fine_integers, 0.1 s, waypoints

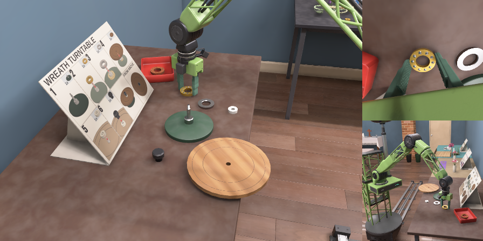R 951 84 8, 0 -1 -100, -99 -13 0, 57. Base. Camera 130 844 702, 60 -53 -60, -68 -74 -3
95081,8414,787,23567,-20672,17,5681,0,0,0

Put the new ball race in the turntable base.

95093,8415,3510,23579,-20678,36,4699,-12,23,2
